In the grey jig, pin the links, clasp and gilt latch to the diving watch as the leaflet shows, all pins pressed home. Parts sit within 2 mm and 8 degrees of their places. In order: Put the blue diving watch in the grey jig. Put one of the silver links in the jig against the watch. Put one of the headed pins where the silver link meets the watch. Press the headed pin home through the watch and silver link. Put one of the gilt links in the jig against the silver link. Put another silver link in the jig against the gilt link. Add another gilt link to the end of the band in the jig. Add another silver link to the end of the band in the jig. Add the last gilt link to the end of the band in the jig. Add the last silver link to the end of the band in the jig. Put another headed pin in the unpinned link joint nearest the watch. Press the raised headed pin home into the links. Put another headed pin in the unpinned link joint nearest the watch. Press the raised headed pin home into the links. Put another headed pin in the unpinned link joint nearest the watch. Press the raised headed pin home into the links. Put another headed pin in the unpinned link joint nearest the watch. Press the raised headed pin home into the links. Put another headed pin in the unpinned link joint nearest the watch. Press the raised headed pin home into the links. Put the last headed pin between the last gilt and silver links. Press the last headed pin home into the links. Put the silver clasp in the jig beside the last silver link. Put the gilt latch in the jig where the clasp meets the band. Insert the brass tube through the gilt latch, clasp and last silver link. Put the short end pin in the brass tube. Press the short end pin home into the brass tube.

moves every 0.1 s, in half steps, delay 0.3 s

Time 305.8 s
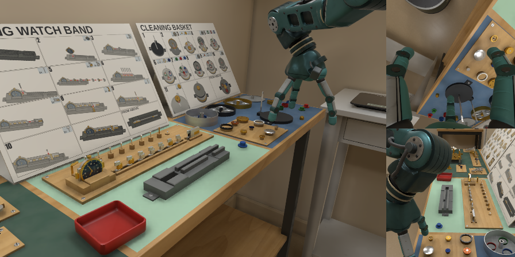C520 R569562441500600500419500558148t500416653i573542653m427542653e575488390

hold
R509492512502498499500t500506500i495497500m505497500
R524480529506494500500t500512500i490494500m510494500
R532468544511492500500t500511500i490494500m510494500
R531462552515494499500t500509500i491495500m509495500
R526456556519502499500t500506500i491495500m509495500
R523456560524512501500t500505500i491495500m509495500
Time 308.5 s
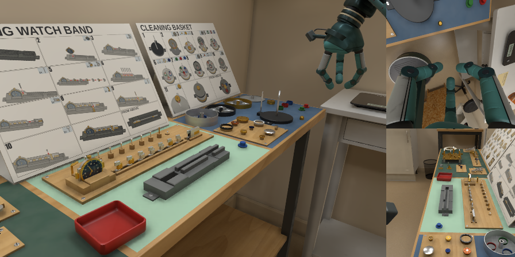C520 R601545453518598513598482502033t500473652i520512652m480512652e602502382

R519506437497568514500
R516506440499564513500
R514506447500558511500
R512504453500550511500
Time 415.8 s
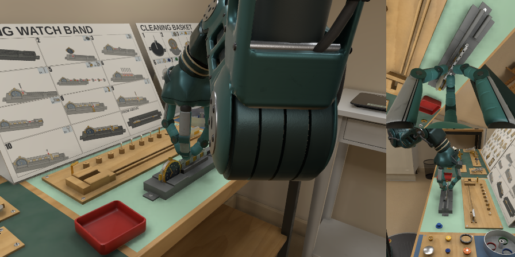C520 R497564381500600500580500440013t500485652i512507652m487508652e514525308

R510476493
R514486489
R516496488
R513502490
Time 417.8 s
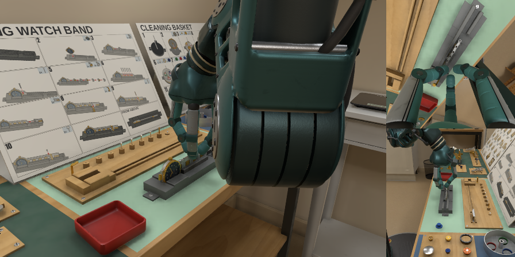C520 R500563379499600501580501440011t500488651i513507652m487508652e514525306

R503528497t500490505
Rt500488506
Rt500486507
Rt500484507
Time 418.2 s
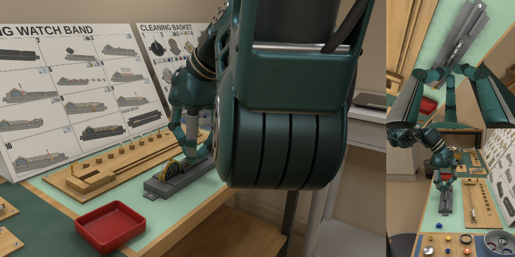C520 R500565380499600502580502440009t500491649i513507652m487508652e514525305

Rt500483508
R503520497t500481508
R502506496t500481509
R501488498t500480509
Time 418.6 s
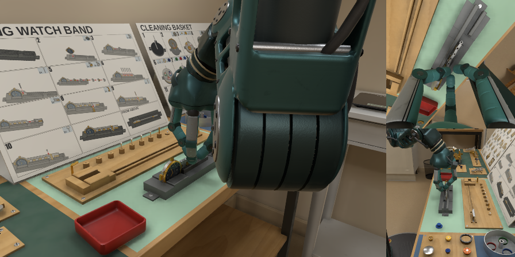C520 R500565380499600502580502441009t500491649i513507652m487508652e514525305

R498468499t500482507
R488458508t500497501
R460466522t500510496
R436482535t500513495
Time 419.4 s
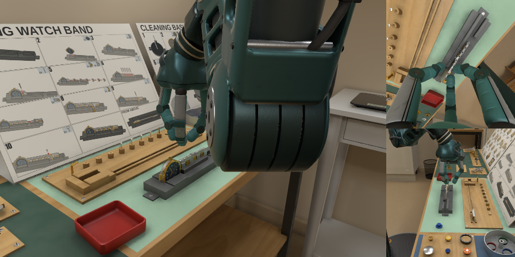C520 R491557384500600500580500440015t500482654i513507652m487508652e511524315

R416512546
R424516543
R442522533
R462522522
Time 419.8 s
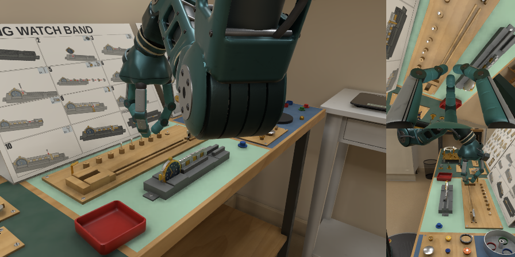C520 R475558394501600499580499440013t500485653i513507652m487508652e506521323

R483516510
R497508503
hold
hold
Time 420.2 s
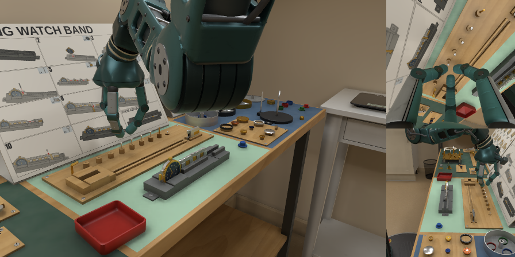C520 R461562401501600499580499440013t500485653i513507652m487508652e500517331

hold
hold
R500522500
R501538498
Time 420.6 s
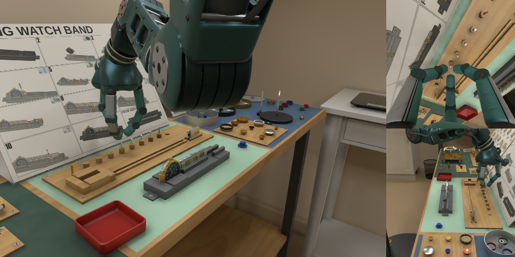C520 R462563401500600500580500440013t500485653i513507652m487508652e500517331

R501536498
R500520500
hold
R500502500
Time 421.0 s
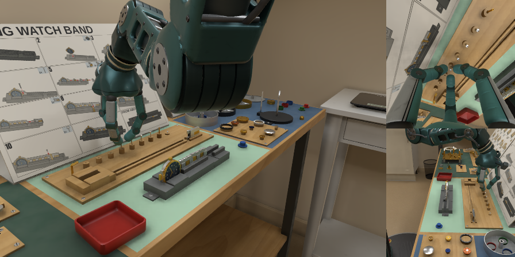C520 R462568401500600500580500440013t500485653i513507652m487508652e500518330

Rt500503500i498499500m502499500
Rt500505500i496498500m504498500
Rt500505500m504498500
Rt500505500i496498500m504497500
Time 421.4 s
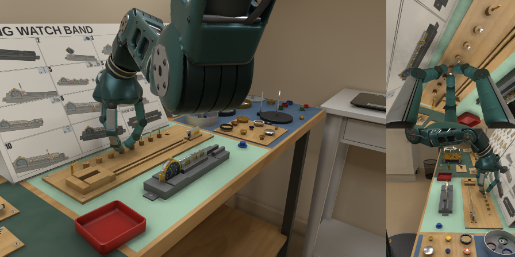C520 R462570401500600500580500440013t500485653i513507652m487508652e500518330

Rt500505500i496498500m504497500
Rt500505500i496497500m505497500
Rt500501499i499499499m501499499
Rt500502498i497498497m503498497
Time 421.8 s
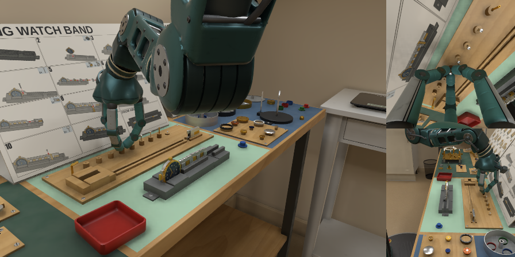C520 R462570401500600500580500440003t500491653i509505653m491505653e501518330

hold
Ri497499499
Rm502499499
hold
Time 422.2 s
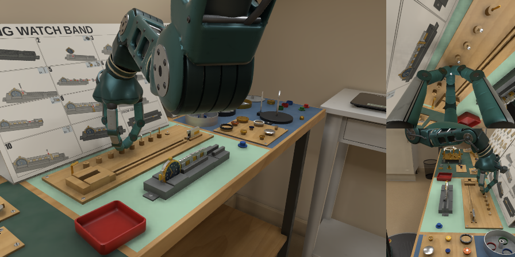C520 R462570401500600500580500440000t500493652i508504652m493504653e501518330

R500490500
R500480500
R500468500
R505462498
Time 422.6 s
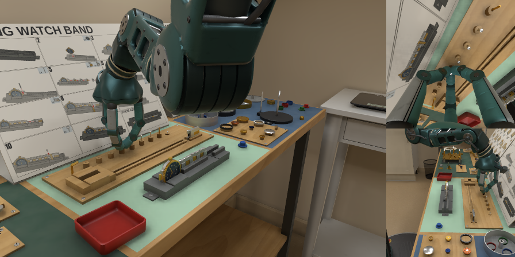C520 R462570401500600500580500440000t500493652i507504653m493504652e501518330

R532462486
R563468471
R588480458
R600488452
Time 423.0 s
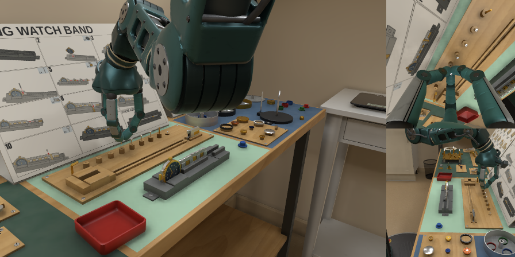C520 R462564401500600500580500440000t500493652i507504653m492504652e500518330

R605494450
R602498453
R588504460
R568506469
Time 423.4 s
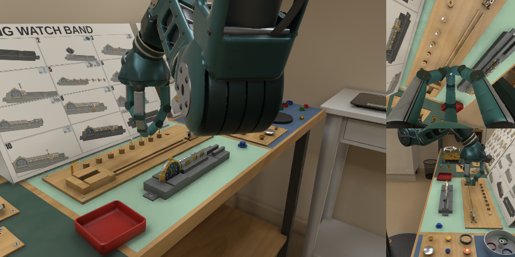C520 R482559392500600501580501440000t500493652i507504653m492504652e510523318

R538508484
R513508495
hold
hold
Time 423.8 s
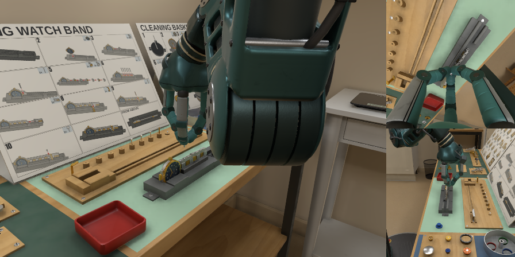C520 R499559384500600500580501440000t500493652i507504653m492504652e514524311

hold
hold
R500504504
R499506508
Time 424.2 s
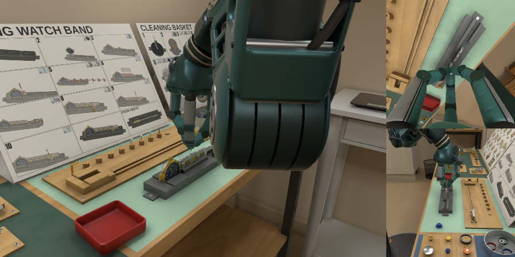C520 R499560384500600500580500440000t500493652i507504653m492504652e514524311

R498506504
R498506499i497498498
R500506496
R500506496
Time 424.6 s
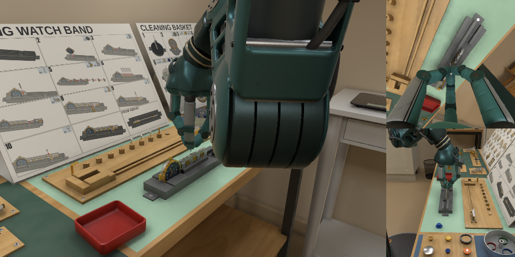C520 R499561385500600500580500440000t500493652i507504653m492504652e514524312

R502506496
R501506498
hold
hold
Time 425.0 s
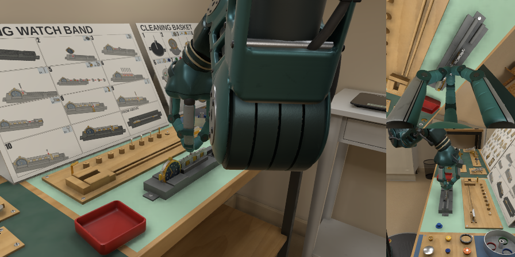C520 R499562384500600500580500440000t500493652i507504652m492504652e514524311

hold
R500506500
R503510499
hold
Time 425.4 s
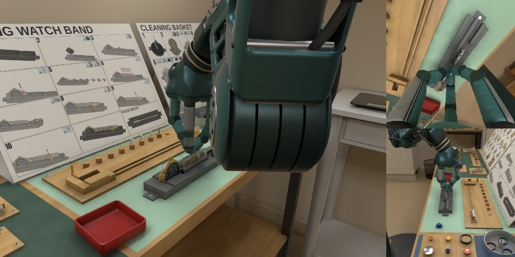C520 R499563384500600500580500440000t500493652i507504652m492504652e514524310

hold
hold
Rt500501500i499499500m501499500
Rt500501500i499500500m501500500
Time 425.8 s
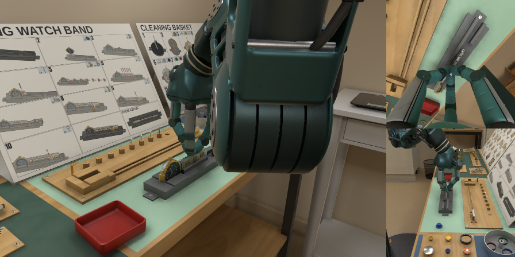C520 R499564384500600500580500440000t500493652i507504652m492504652e514524310

Rt500499500i501500500m499500500
Rt500498500i501501500m498501500
Rt500497500i502501500
Rt500497500i503502500m497502500
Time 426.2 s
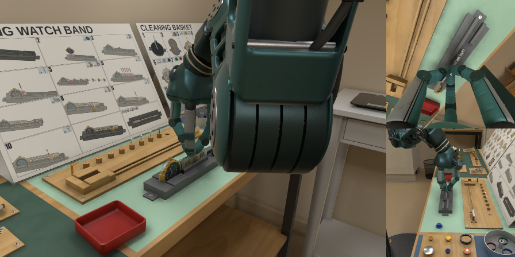C520 R499564384500600500580500440000t500493652i507504653m492505653e514524310

Rt500494500i504502500m494503500
Ri504502500m494504500
Rm494504501
Rm495503501
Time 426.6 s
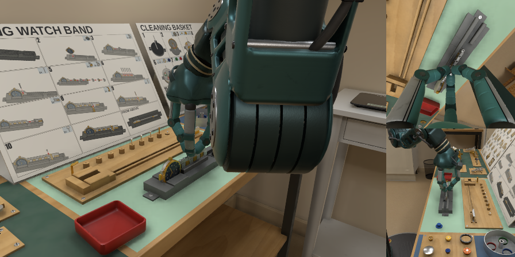C520 R499564384500600500580500440007t500488652i510506652m490506652e514524310

R500494500m499501501
R500480500m502499500
R503474499
R510476493
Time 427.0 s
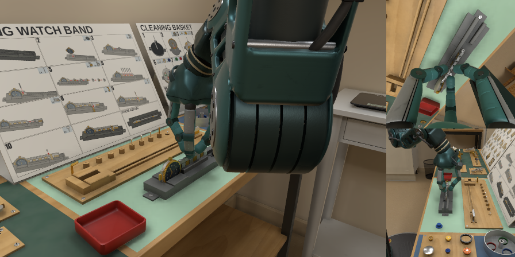C520 R499564384500600500580500440016t500485652i513507652m484509653e514524310

R514486489m501499500
R515496487
R513502490
R506504496
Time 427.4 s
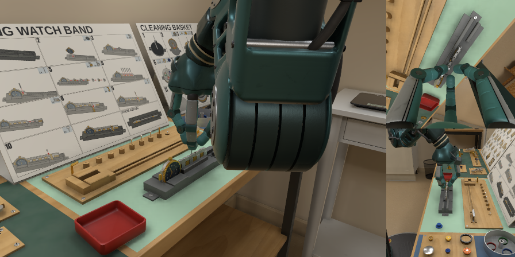C520 R501559383500600500580500440014t500485652i513508652m486508652e514524311

R500506500
R500510500
R500508500
hold
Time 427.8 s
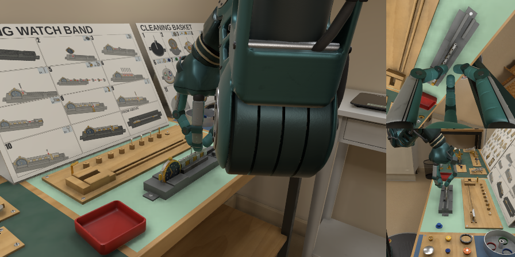C520 R503560382500600500580500440014t500485652i513508652m487508653e514525309

hold
R500506500t500498501
R500508500
hold
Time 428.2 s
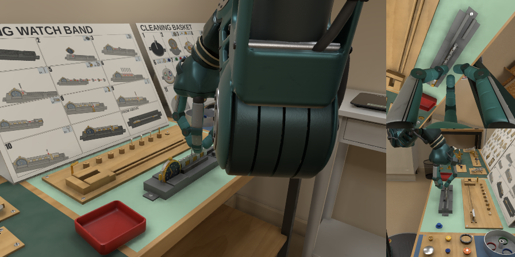C520 R503560382500600500580500440013t500486652i513508652m487508653e514525309

Rt500497502
hold
hold
R501512498t500498501
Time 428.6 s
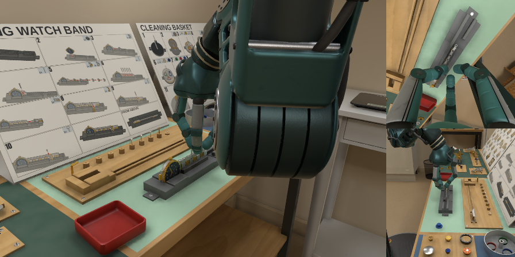C520 R503561382500600500580500440013t500486652i513508653m487508653e514525309

R501520498
R500524500
R501530498
R501534498t500495502
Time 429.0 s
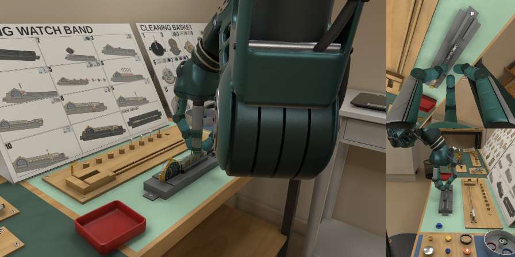C520 R503562382500600500580500440013t500485652i513508652m487508653e514525308

R501532498
R502528496t500492504
Rt500489506
Rt500487507
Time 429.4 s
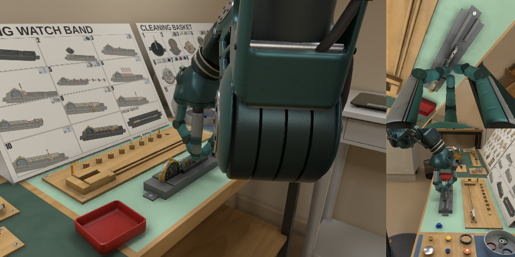C520 R502565382499600501580502440010t500490649i513508652m487508653e514525308

Rt500486508
Rt500484508
R502514496t500483509
R502504496t500482509
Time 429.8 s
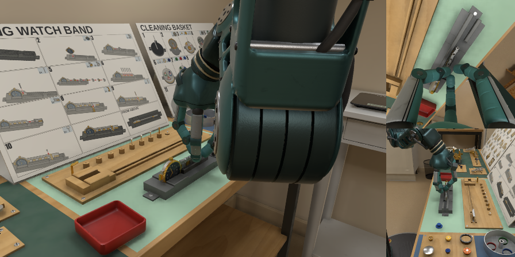C520 R502565382499600502580502440010t500491648i513508652m487508653e514525307

R499486497t500482508
R492474503t500484506
R462472527t500497500
R431480548t500509496
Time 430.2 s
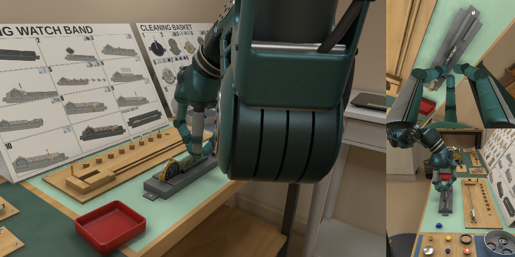C520 R503563381500600501580501440018t500478656i513508652m487508653e514525308

R411490563t500512495
R404498569
R401502570
R403508566
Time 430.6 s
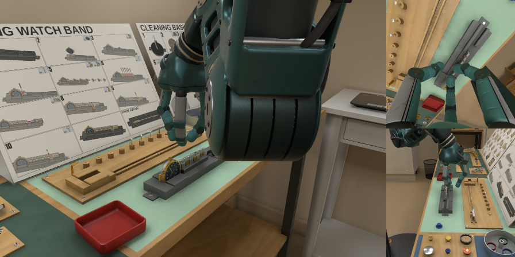C520 R490559390500600500580500440017t500481654i513508653m487508653e511523318

R416514557
R438520542
R468516523
R490510509
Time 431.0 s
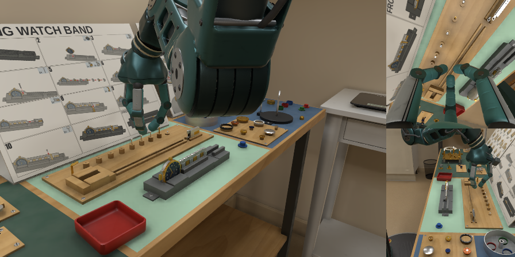C520 R470561404501600499580499440014t500484653i513508653m487508653e503517332

hold
hold
hold
hold
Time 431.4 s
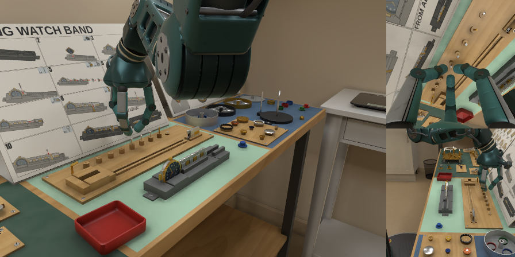C520 R466563407500600500580499440014t500484653i513508653m487508653e501515335

R502522501
R503540499
R501536498
R500520500
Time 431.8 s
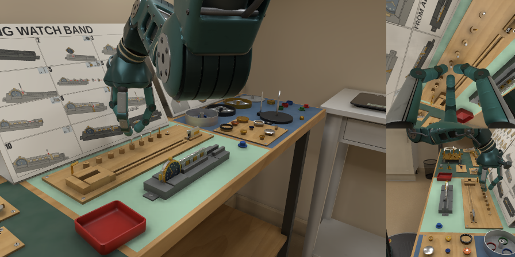C520 R466563407500600500580500440014t500484653i513508653m487508653e501515335

hold
R500502500
hold
Rt500505500i496497500m504497500
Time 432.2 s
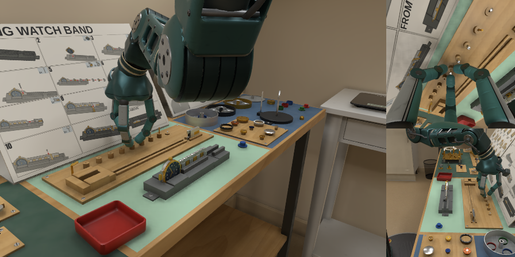C520 R466570407500600500580500440014t500484653i513508653m487508653e501516334

hold
Rt500505500i495497500m505497500
Rt500505500i495497500m505497500
Rt500505500i495497500m505497500
Ri497498499m503498499
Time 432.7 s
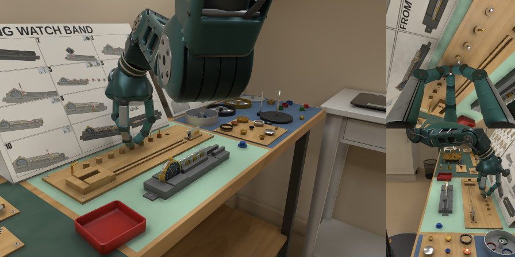C520 R466570407500600500580500440005t500489653i509505653m490506653e501516334

Rt500502498i497498497m503498497
Rt500501498
hold
Ri498499499m502499499
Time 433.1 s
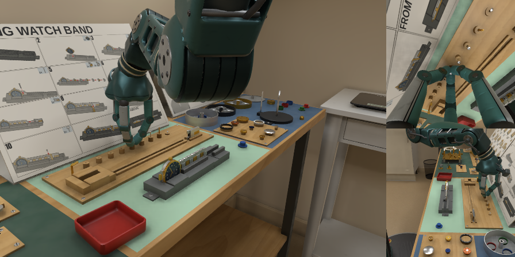C520 R466570407500600500580500440000t500492653i507504653m493504653e501516334

hold
R500496500
R500486500
R500474500
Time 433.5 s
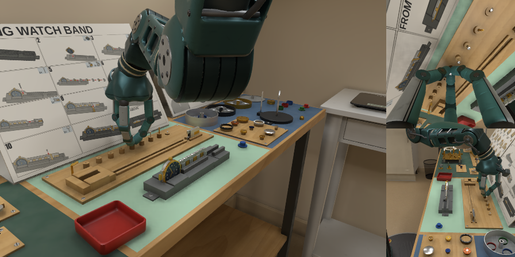C520 R466570407500600500580500440000t500492652i507504652m493504652e501516334

R500464500
R516462489
R545464472
R574474456
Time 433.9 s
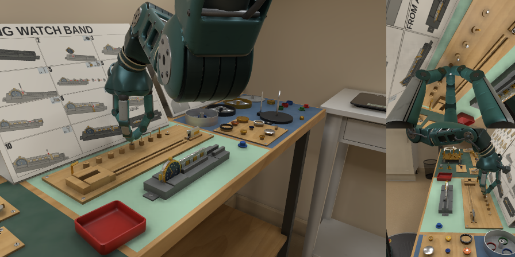C520 R466566407500600500580500440000t500492652i507504652m493504652e501516334

R589482447
R596492442
R598498442
R589502447
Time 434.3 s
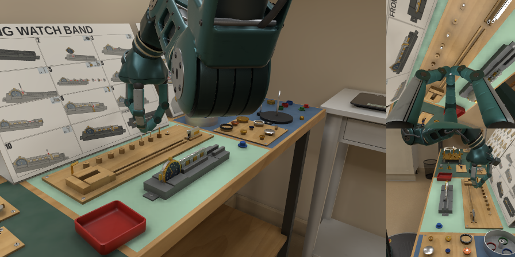C520 R480559399500600501580500440000t500492652i507504652m493504652e507520326

R574504456
R550506470
R524508486
R505506498
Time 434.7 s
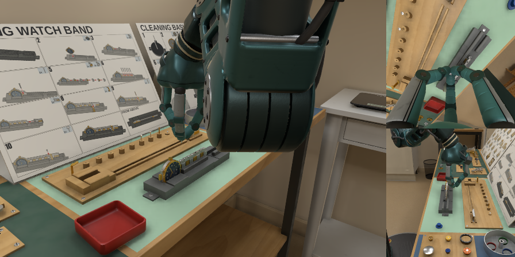C520 R498559388500600501580501440000t500492652i507504652m493504652e514523315

R499504502
hold
hold
hold
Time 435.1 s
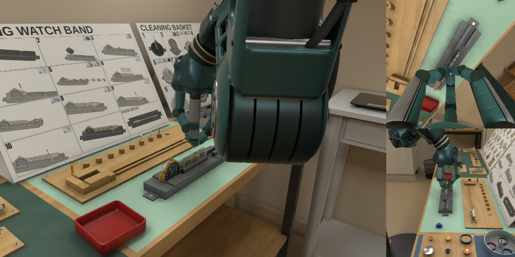C520 R501560386500600500580500440000t500492652i507504652m493504652e514524313

R501504503
R502506505
R501508503
R501506498
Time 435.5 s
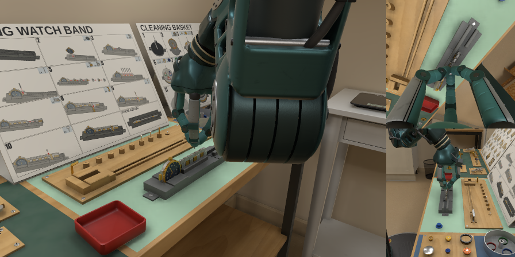C520 R501560387500600500580500440000t500492652i507504652m493504652e514524314

R500506496
R500506496
R500506496
R498504499
